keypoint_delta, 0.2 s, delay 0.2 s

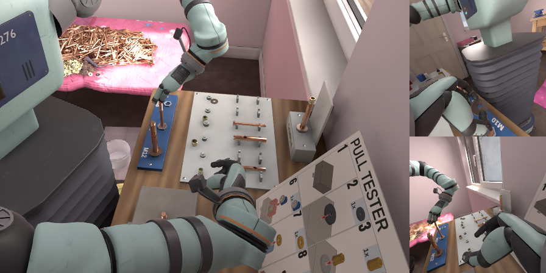R 25 492 377, -59 57 57, 70 0 71, 21, tips 13 16 104, 13 62 106, 5 37 62. L -97 553 664, -46 87 19, 41 2 91, 15, tips 14 -20 91, 14 -57 92, 6 -37 54. Base. Camera 668, 3 72 69, 100 -4 0

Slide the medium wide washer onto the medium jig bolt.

R500500500502500504496500497t500501500i500500500m500500500 L500501500498501497502501505t500499499i500503499m500500502 B500500500
